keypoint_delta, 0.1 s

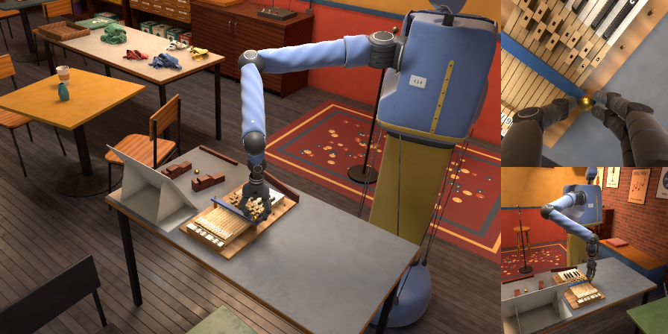R 46 1197 1449, 0 100 0, 100 0 -8, 26, tips 0 -25 177, 15 24 179, -15 23 178. Base. Camera 1293, 1 55 84, 100 -2 0

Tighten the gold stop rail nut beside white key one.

R501500499497500479501500519t500500500i500500500m500500500
